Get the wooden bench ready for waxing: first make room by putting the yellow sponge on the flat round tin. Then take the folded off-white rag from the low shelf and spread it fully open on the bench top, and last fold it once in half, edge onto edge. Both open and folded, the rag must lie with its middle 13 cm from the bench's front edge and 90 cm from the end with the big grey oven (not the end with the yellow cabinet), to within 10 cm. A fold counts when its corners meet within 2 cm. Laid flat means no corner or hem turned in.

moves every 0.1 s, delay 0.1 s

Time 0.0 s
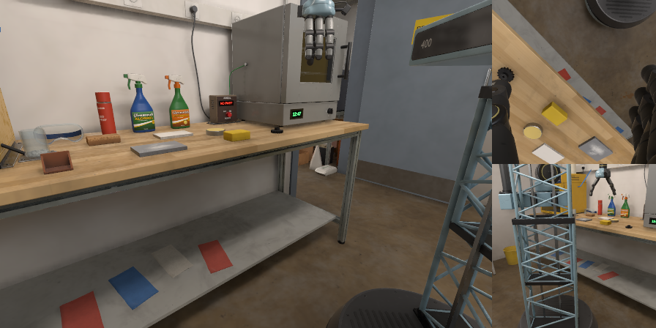C517 R556467474500600500490500401152t500408676i530590678m500590678r470590678e608315411

hold
R496503501500501500500t500503500i500497500m500497500r500497500
R489507503501504501500t500507500i500493500m500493500r500493500
R479514507501507502500t500510500i500490500m500490500r500490500
R470520509502511503500t500511500i500489500m500489500r500489500
R462526512502514504500t500509499i500489499m500489499r500489499
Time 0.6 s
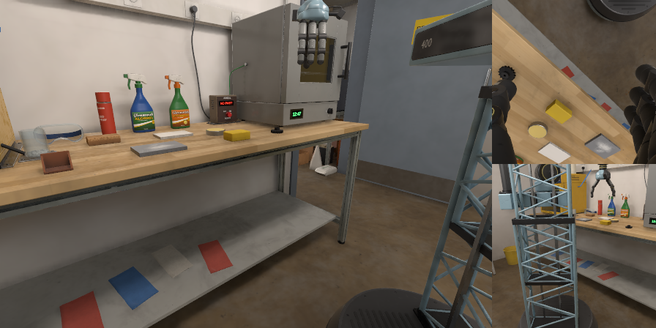C517 R550471476498600501483501402143t500416677i530581679m500581679r470581679e606317415

R454530515503517505500t500508499i500491499m500491499r500491499
R448534516503518506500t500506499i500497499m500497499r500497499
R446536516504519506500t500501500
R446536516504519506500t500502502i500496501m500496501r500496501
R445536516504519506500t500498500i500498500m500498500r500498500
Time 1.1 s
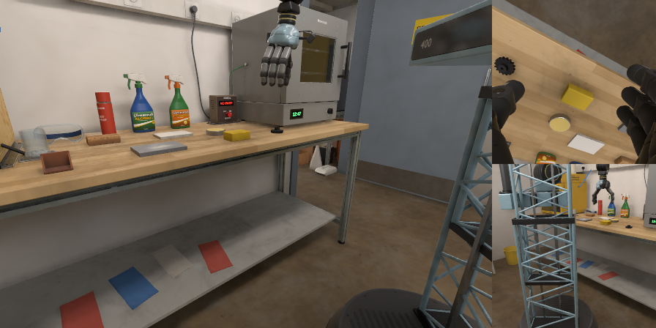C517 R522489484491599508450502413125t500424676i530572678m500572678r470572678e583330432

R446535516504519506500t500502499
R449534516504519506500t500503499i500499500m500499500r500499500
R455529514504516505500t500510501i500496501m500496501r500496501
R462524512503513505500t500502500i500501500m500501500r500501500
R472518509502510504500
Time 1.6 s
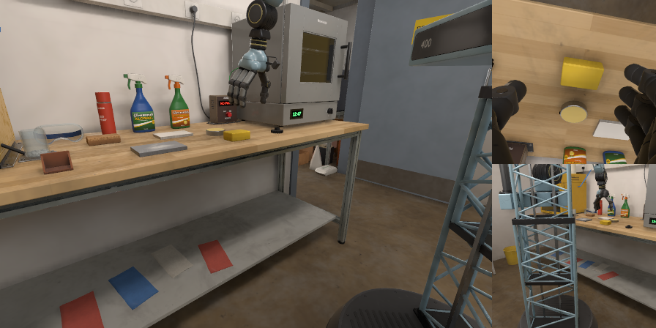C517 R498505491486598516427501432115t500430677i530568678m500568678r470568678e559344436

R481512506502507503500
R490506503
R496502500501501501500
R500500501
hold
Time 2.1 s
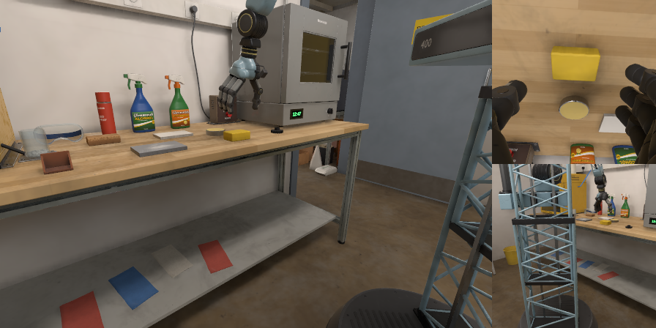C517 R493509493485597518422500437120t500428676i530570678m500570678r470570678e554348435

hold
R500504501
R499511502
R497521504
R495530505
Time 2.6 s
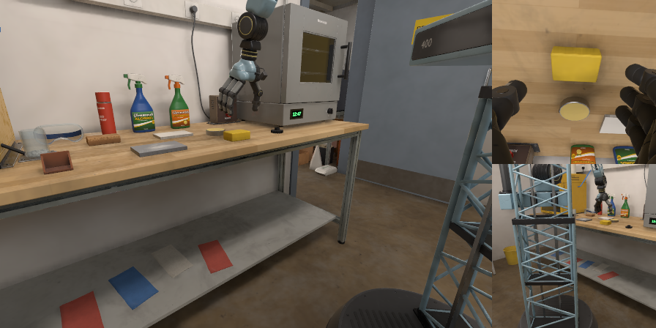C517 R492513494485597519423500437120t500428676i530570678m500570678r470570678e552351437

R494536505
R493538506
R494536506
R495530506
R497523504
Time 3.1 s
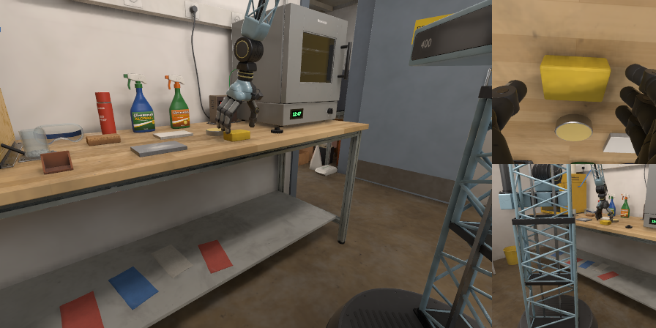C517 R489531497485597518422500437120t500428676i530570678m500570678r470570678e544364444

R498516503
R499509501
R499503501
hold
hold
Rt500502500i500498500m500498500r500498500
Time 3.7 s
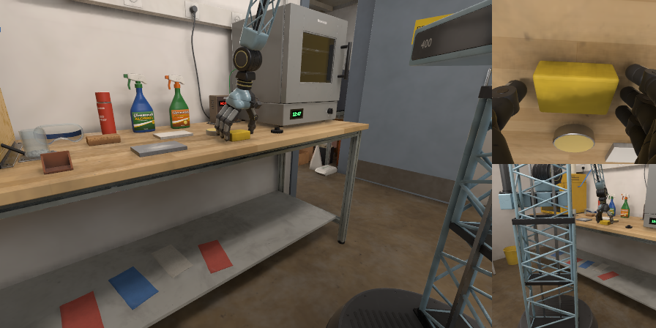C517 R488536497485597519423500437119t500428676i530570678m500570678r470570678e542368445

Rt500505500i500494500m500494500r500494500
Rt500508500i500491500m500491500r500491500
Rt500511500i500489500m500489500r500489500
Ri500488500m500488500r500488500
Rt500507500i500488500m500488500r500488500
Rt500505500i500489500m500489500r500489500
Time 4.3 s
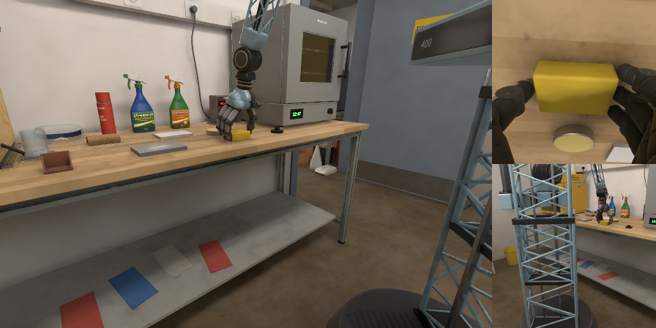C517 R488536497485597519423500437096t500438676i530557678m500557678r470557678e542368445

Rt500506500i500495500m500495500r500495500
Rt500508500i500496500m500496500r500496500
Rt500505500i500499500m500499500r500499500
Rt500501500i500497500m500497500r500497500
Rt500503500i500495500m500495500r500495500
hold
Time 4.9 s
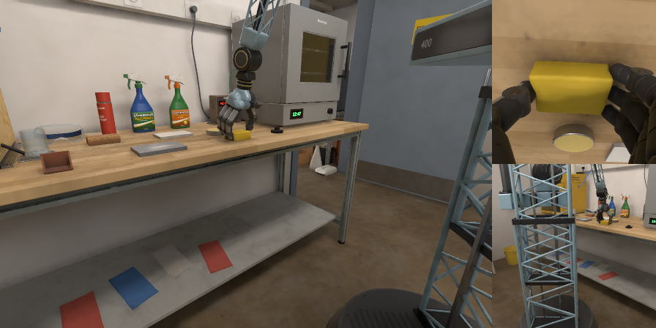C517 R488535497485597519423500437086t500442676i530549678m500551678r470549678e542368445

Rt500504500m500495500
Rt500505500i500496500r500497500
Rm500496500r500497500
Rm500496500r500497500
R500498500t500505500i500497500m500495500r500497500
R500491500i500497500r500497500
R500482500i500497500
R500470500t500505500i500497500m500496500r500497500
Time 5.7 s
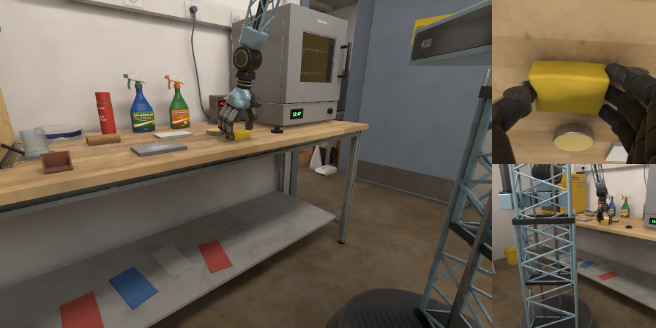C517 R488533497485597519423500437080t500444676i530545678m500547678r470545678e543366444

R498461503i500497500
R490458513t500505500i500497500e511480491
R479461524r500497500e507491497
R467474536t500504500
R462488544t500503500r500498500
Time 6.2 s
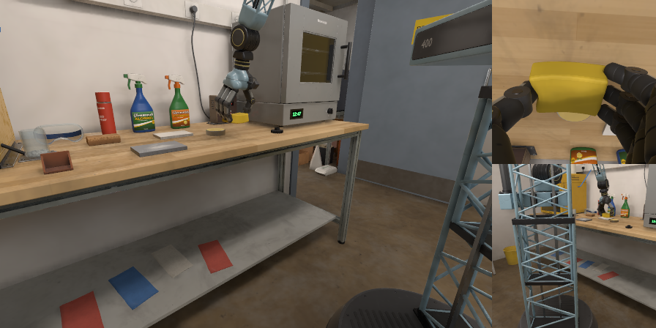C517 R484516502484597519423500437078t500445676i530544678m500546678r470544678e548358441

R461501546
R464508541t500502500
R471514533i500499500r500500499
R478517525t500501500m500498500
R486516516
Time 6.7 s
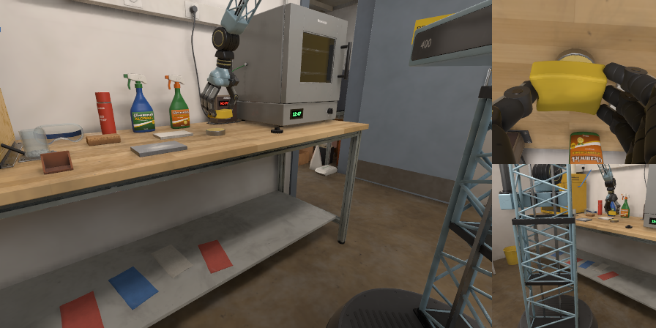C517 R465517524485597518422500437078t500444676i530544678m500546678r470543678e541377453

R491511509r500499500
R496505504t500504500i500498500
Rt500505499i500497499m500496499r500498500
Rt500506500r500497500
hold
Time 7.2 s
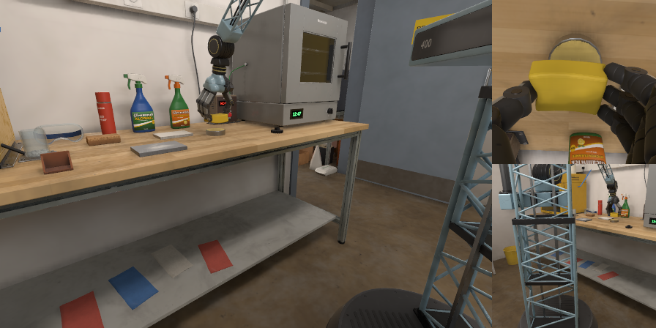C517 R462521527485597518423500437078t500444676i530544678m500545678r470544678e540382454

Rt500504500i500498500m500498500r500498500
R500501500t500503500
R500506500t500502500i500499500r500499500
R500512500
R500517499t500501500m500498500
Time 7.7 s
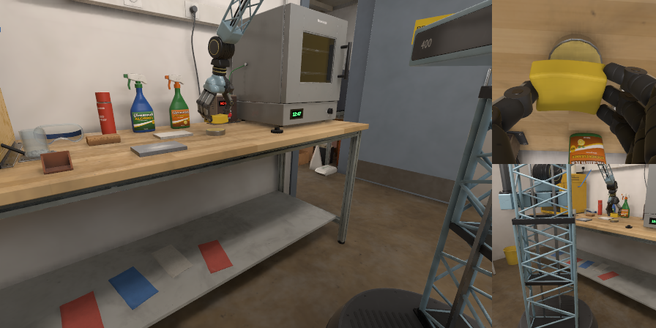C517 R462522527485597519423500437077t500445676i530544678m500545678r470543678e540382454

R500517500
R500514500i500499500
R500511500r500499500
hold
Rt500503500
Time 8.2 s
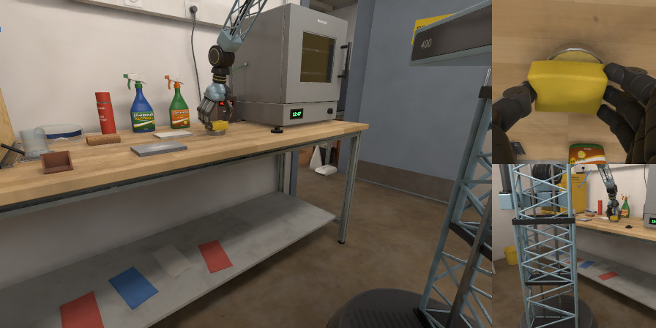C517 R461530527485597519422500437079t500443676i530544678m500545678r470543678e538388456

Rt500504500i500498500
hold
R500501500r500499500
Rt500500501i500505500m500504500r500505500
Rt500493500i500515500m500514500r500516500
Rt500490500i500521500m500519500r500521500
Rt500490500i500519500m500517500r500519500
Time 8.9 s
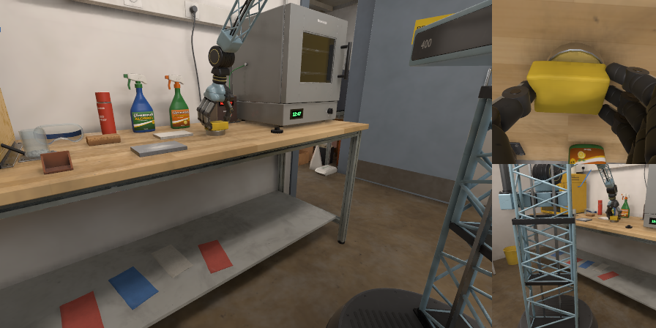C517 R461530527485597519423500437085t500441676i530549678m500550678r470548678e538388456

Ri500510500r500511500
Rt500497500m500504500r500504500
hold
hold
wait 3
R502492498
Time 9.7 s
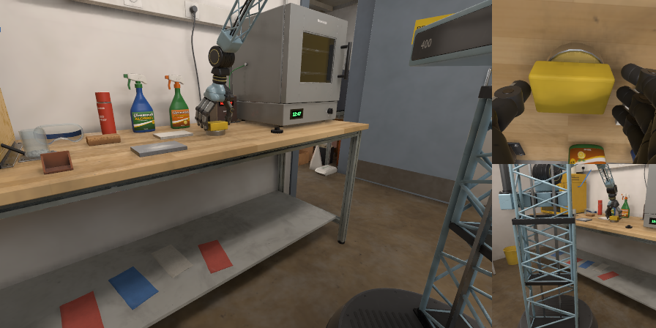C517 R461530527485597519423500437110t500433676i530566678m500566679r470566678e538388456

R503483496
R505471494
R508466489
R514465478499500499500
R521471464498500498500
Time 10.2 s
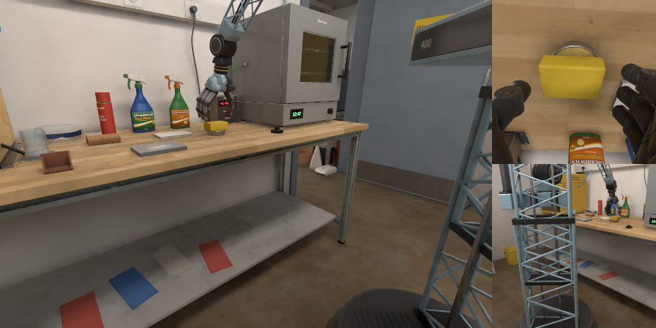C517 R464518524484597519423500437110t500433676i530566678m500566679r470566678e541379453

R528485451497500497500
R532498444496500497500
R534505441495500496500
R534505440495500496500
R534506439496500496500
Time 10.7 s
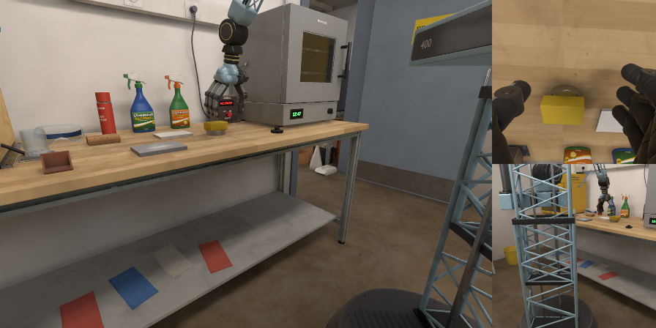C517 R481514495489599513423500437110t500433676i530566678m500566679r470566678e547357440

R535506439496500496500
R534506439495500496500e502480476
R534505440495501496500e502482477
R533506440495500496500
R533506441496500496500
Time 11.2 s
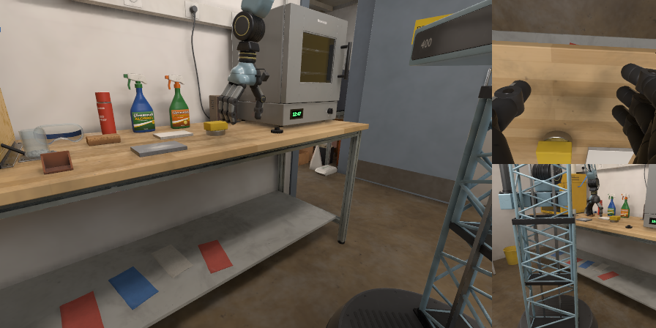C517 R499517464495600507422500437110t500433676i530566678m500566679r470566678e549347428

R532505445496500497500
R529504449496500497500
R524504458496500497500
R518503466
R512502477498500498500
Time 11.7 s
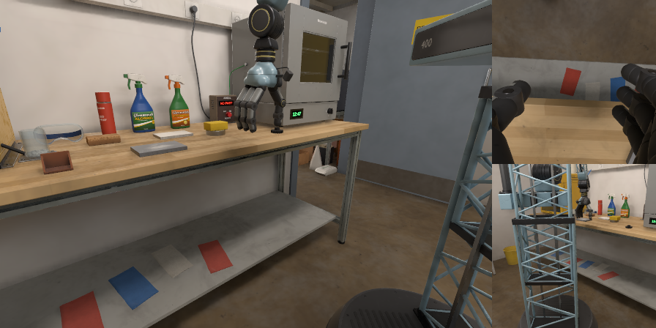C517 R512519442499600502422500437110t500433676i530566678m500566679r470566678e550342421

R509501485
R505501493
hold
hold
hold
R500500500
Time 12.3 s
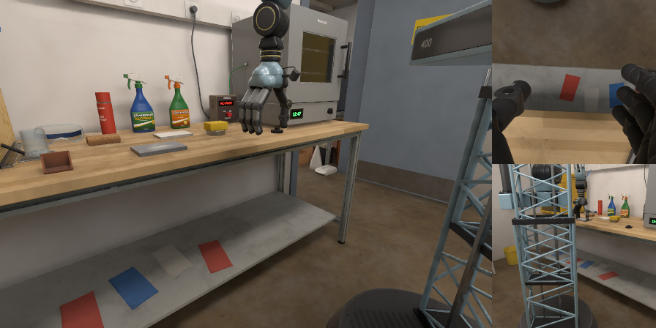C517 R515519437500600500422500437110t500433676i530566678m500566679r470566678e550341418

hold
R501500499
R502500500500500499500e497500496
R502500500e496500493
R502500499500500499500e495500492
R504500499500500499500e495500490
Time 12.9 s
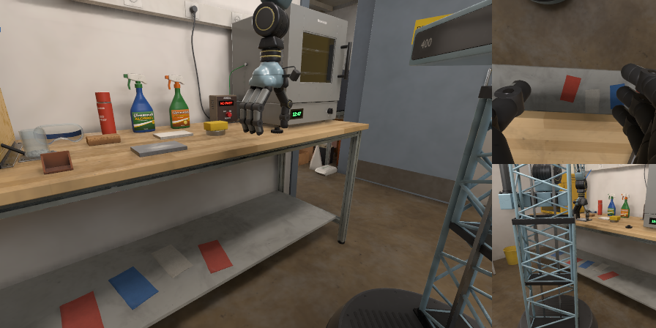C517 R516520437501600500422501437110t500433676i530566678m500566679r470566678e549341416

R504500499501500498500
R504500499501500498500e493501487
R504499499501501498500e493500486
R504498500501501498500e493500484
R504498499e492500482
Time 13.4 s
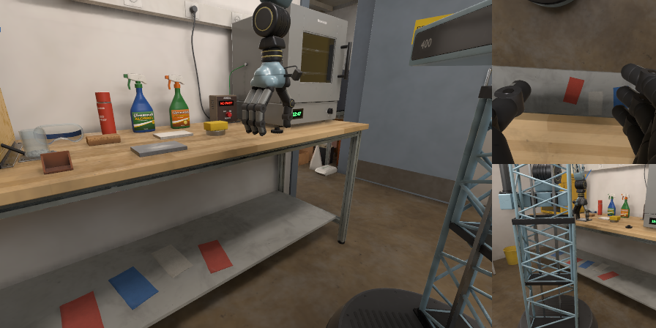C517 R518519436504600501422504438110t500433676i530566678m500566679r470566678e546341411

R503498499501500498500e491500480
R503497499e491500479
R501496499501500499500e492500478
R501495499e493500477
R500494499502500500500e493500476
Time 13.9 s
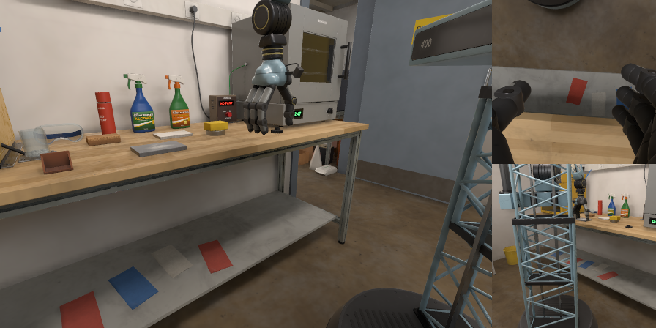C517 R519518436506600503422506438110t500433676i530566678m500566679r470566678e542341400

R499494500e494499476
R497493500502500500500e494500475
R496493500502500501500e495500475
R495491499502500502500e496499474
R495491499502500502500e497499475
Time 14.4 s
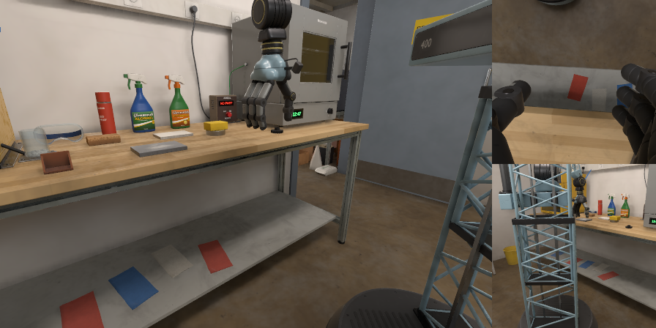C517 R518514436504600506422507438110t500433676i530566678m500566679r470566678e540341388

R493491500502500502500e498500475
R492490500502500503500e498500476
R492490500502500503500e499499477
R492489500502500503500e500499479
R491490500502499503500e501500480
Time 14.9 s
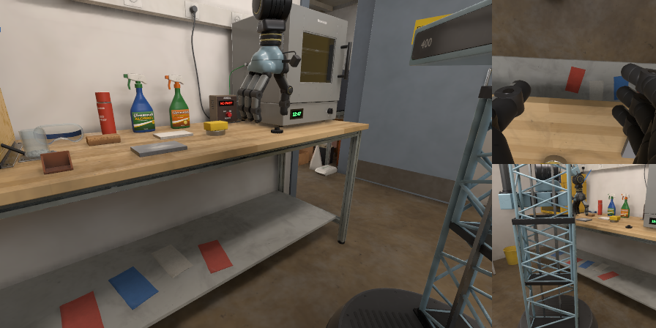C517 R514509436499600509421505438110t500433676i530566678m500566679r470566678e539340376

R490490500502499504500e501499480
R491490500502499504500e501499482
R491490500502500503500e502499484
R492491500502500503500e502499486
R493492500502500503500e502500488
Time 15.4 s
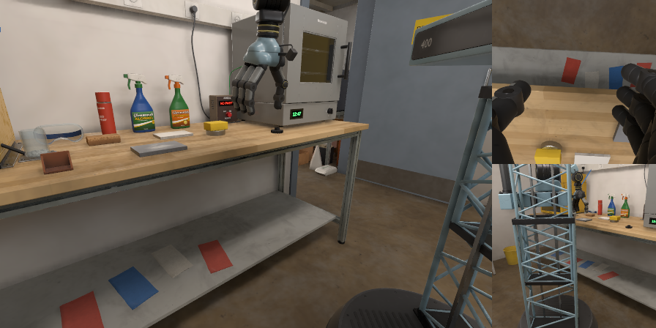C517 R509503436493599512422502438110t500433676i530566678m500566679r470566678e540340367

R494493500501499503500e502500490
R495494500501499502500e502500492
R496496500501499502500e501500494
R497497500
hold
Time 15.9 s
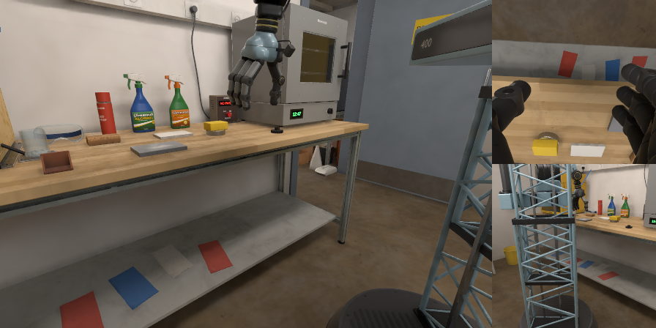C517 R506501436489599513423500437110t500433676i530566678m500566679r470566678e541340364

R499499500
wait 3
Rt500499500i500501500r500501500
Rt500495501i500511499m500504500r500510499
Rt500488502i500526496m500512501r500526496
Rt500480501i500541490m500520500r500541490
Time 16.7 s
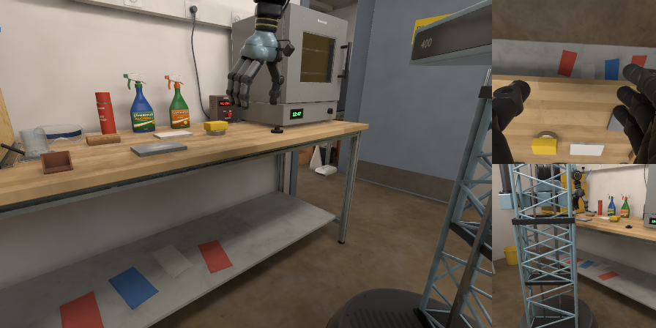C517 R506501436489599513423500437118t500428677i530575678m500570679r470575678e541340363

Rt500481500i500549479m500516500r500549479
Rm500513499
Rt500494499
Rt500496499r500507495
Rt500497499
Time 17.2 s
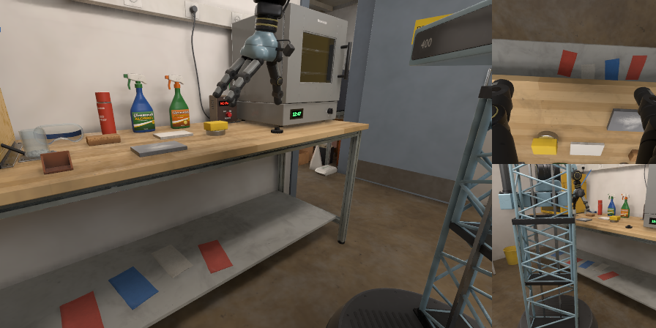C517 R506501436489599513423500437152t500410677i530623658m500590678r470623658e541340363

hold
R500503500e500503499
R500508500e500509500
R500514500e500515500
R500519500e500519500
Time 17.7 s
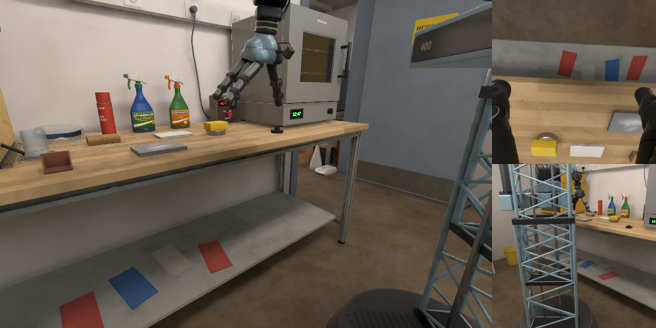C517 R506504436489599513423500437152t500407676i530624657m500590678r470625657e541343363

R500524500e499522502
R500527500e498524504
R500526501e498524503
R500523501e500523501
R500523500e500523500
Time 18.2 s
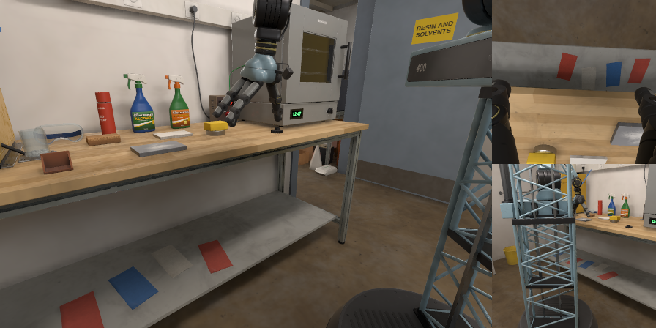C517 R506517436489599513423500437152t500407676i530624657m500590678r470625657e540355364

R500523500e500523500
R500522500e501522499
R500521500e501522499
R501522500e500522500
R500522500e500521500
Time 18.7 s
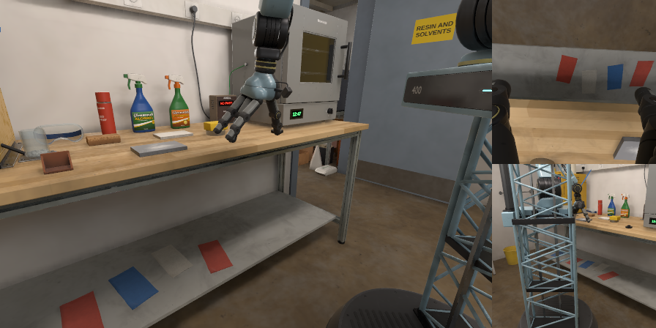C517 R506527436489599513423500437152t500407676i530624657m500590678r470625657e540364364

R500522500e500521500
R500521500e500521500
R501520500e501521499
R500521500e501521500
R500522500e500522500
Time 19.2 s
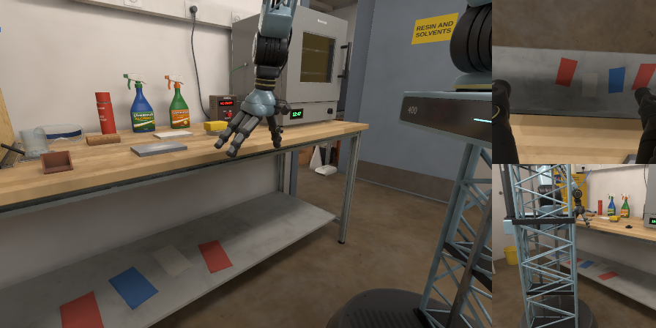C517 R506539436489599513423500437152t500407676i530624657m500590678r470625657e540377364

R500522500e500522500
R500522500e500522500
R500521500e501522500
R500520500e502521498
R500515500e504519495
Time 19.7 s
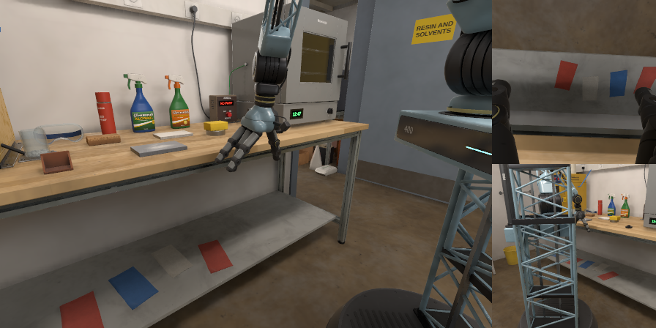C517 R506550436489599513423500437152t500407676i530624657m500590678r470625657e540388364

R500510500e503513496
R500504500
hold
hold
hold
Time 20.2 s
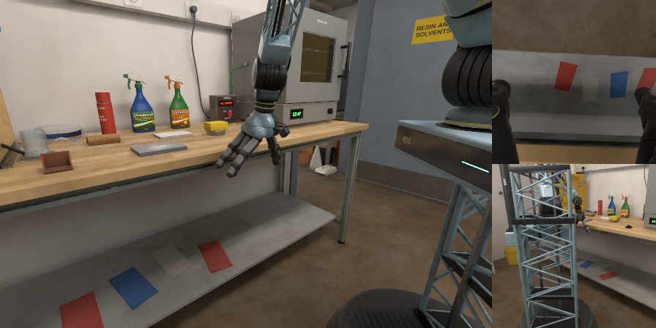C517 R506552436489599513423500437152t500407676i530624657m500590678r470625657e541392363

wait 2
R500502500
R500506500e499505500
R500509500e500509499
R500512500e501513499
R500515500e501515499
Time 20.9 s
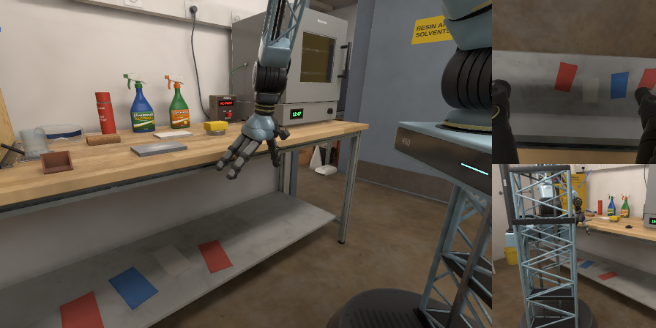C517 R506555436489599513423500437152t500407676i530624657m500590678r470625657e541394363

R500519500e500519500
R500522500e500521500
R500525500e499523501
R500528500e498525503
R500527500e498525503
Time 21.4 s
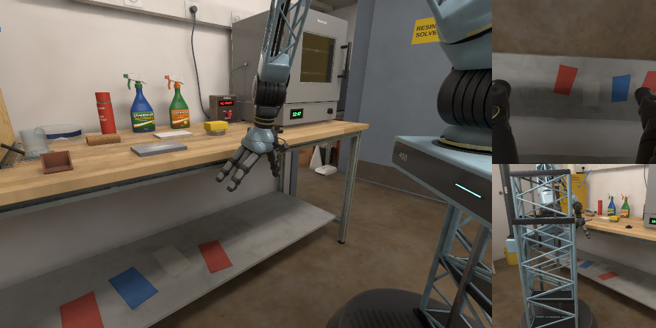C517 R506565436489599513423500437152t500407676i530624657m500590678r470625657e541403363

R500525500e499523502
R500522500e500522500
R500522500e500522500
R500522500e500522500
R500522500e500522501
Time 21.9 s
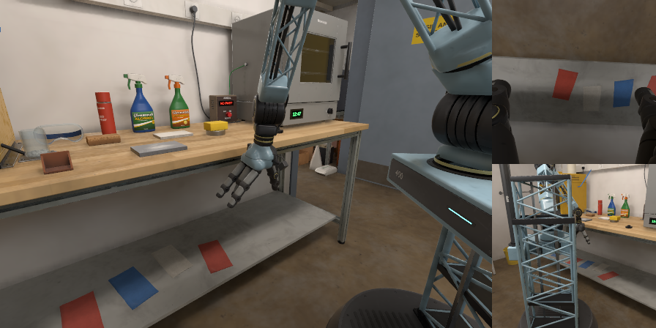C517 R506577436489599513423500437152t500407676i530624657m500590678r470625657e540416364

R500521500e501521500
R500521500e501522500
R500523500e500523500
R500523500e500523500
R500523500e500523500
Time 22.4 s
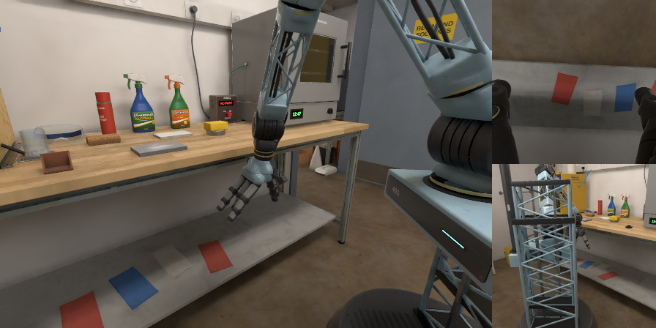C517 R506589436489599513423500437152t500407676i530624657m500590678r470625657e540427364

R500522500e500522499
R500522500e500522500
R500521500e501521500
R501522501e500522500
R500522501e500522500
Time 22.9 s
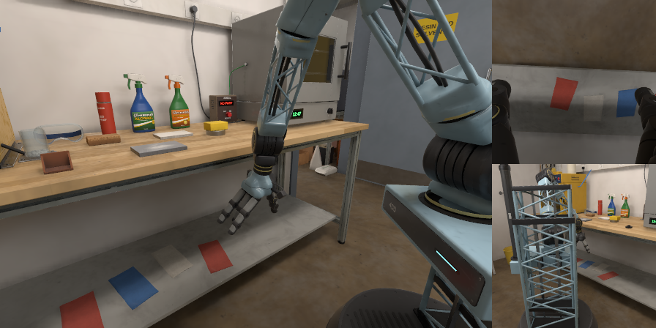C517 R506601436489599513423500437152t500407676i530624657m500590678r470625657e540440364

R500522500e500522500
R500521500e501521499
R500523500e500522500
R500522500e500522500
R500521500e500522499
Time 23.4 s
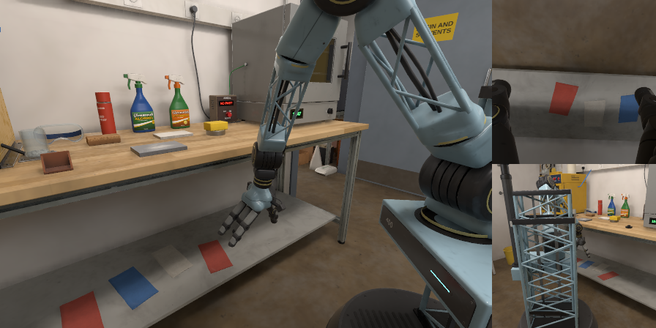C517 R506612436489599513423500437152t500407676i530624657m500590678r470625657e540450364

R500522500e500522500
R500524500e500523501
R500524500e500523500
R500522500e500522499
R500522500e500522500
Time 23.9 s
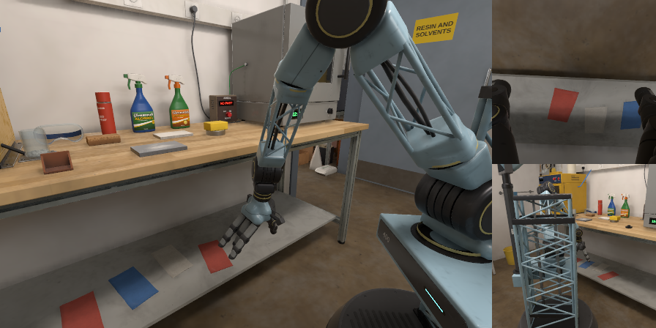C517 R506623436489599513423500437152t500407676i530624657m500590678r470625657e540461364

R500522500e501522500
R500523500e501523500
R500523500e501523499
R500523500e500523499
R500523500e500523500
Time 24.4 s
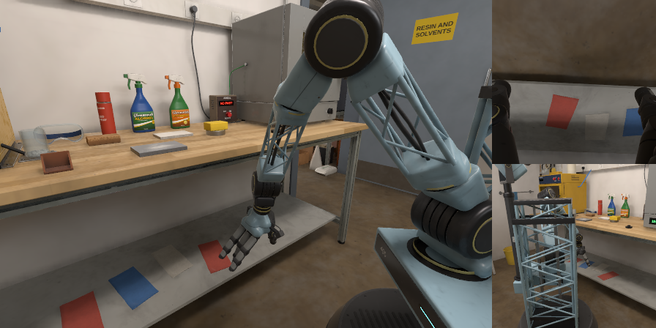C517 R506635436489599513423500437152t500407676i530624657m500590678r470625657e540473364

R500523500e500523500
R500523500e500523500
R500521500e501522499
R500519500e502521498
R500516500e503520496
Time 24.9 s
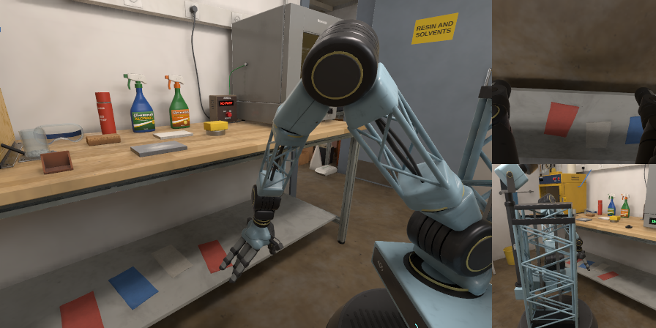C517 R506647436489599513423500437152t500407676i530624657m500590678r470625657e541487364

R500513500e502516497
R500510500e501511498
R501506500e499506500
Re499503500
R500501500
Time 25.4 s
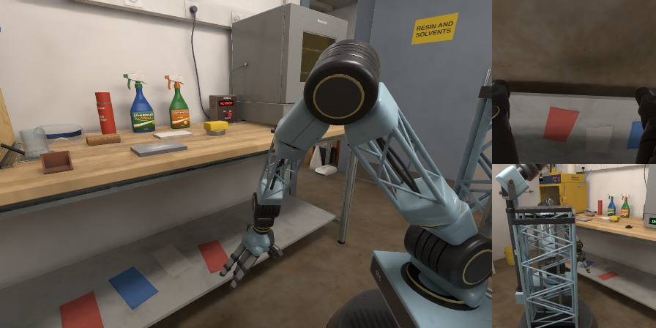C517 R506652436489599513423500437152t500407676i530624657m500590678r470625657e541492363

hold
hold
R499501501500501500500
R494503504499504500500t500504500m500496500
R486505508497509501500t500507500m500493500
R477509513496515501500t500510500m500490500
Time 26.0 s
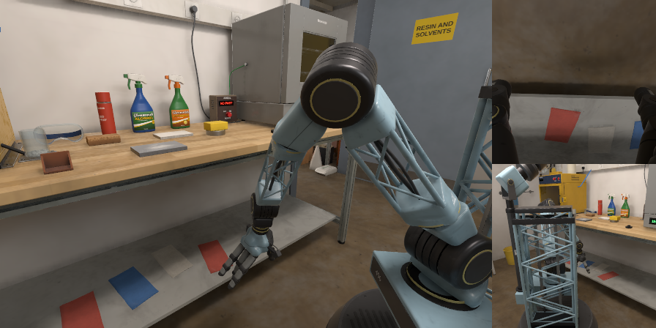C517 R503653437490599512419499441152t500411676i530624657m500586679r470625657e538494363

R469512517494520501500t500511499m500490499
R461515521493524502500t500510499m500490499e464538505
R456515525492527502500t500508499m500489499e463542510
R453517526491529502500t500507500m500489500e464544516
R452517527491530503500t500506500m500489500e468543522
